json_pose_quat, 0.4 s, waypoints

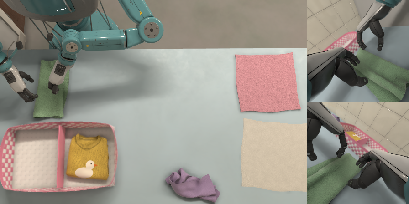R 469 -61 852, -2 24 -97, 96 28 5, 54, tips 15 12 124, 21 81 125, 4 81 125. L 438 39 852, -4 -23 -97, -93 36 -5, 54, tips 15 -12 125, 21 -81 126, 4 -82 125. Base. Camera 818 418 2042, -23 0 -97, 1 100 0
{"right": {"position": [0.469, -0.061, 0.852], "rotation": [0.078, -0.592, -0.797, -0.091], "gripper": 0.054, "thumb": [0.015, 0.012, 0.124], "index": [0.021, 0.081, 0.125], "middle": [0.004, 0.081, 0.125]}, "left": {"position": [0.438, 0.039, 0.852], "rotation": [0.084, 0.560, -0.820, 0.085], "gripper": 0.054, "thumb": [0.015, -0.012, 0.125], "index": [0.021, -0.081, 0.126], "middle": [0.004, -0.082, 0.125]}, "base": [0.000, 0.000, 0.000]}

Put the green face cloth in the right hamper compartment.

{"right": {"position": [0.452, -0.061, 0.825], "rotation": [0.082, -0.662, -0.736, -0.113]}, "left": {"position": [0.457, 0.027, 0.825], "rotation": [0.082, 0.631, -0.764, 0.107], "index": [0.021, -0.082, 0.126]}}
